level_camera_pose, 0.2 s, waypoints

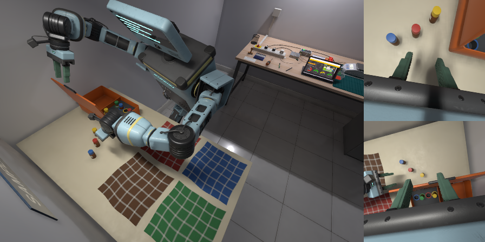R -501 442 630, -21 93 -30, -84 -1 55, 50. L -346 700 513, -42 87 28, 53 -1 85, 47. Base. Camera 831, 4 74 67, 100 -6 0
R375610408479593470416499555050 L413675378458587528553499585047 B500500500

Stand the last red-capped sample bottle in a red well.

L405679377458587527554500584047
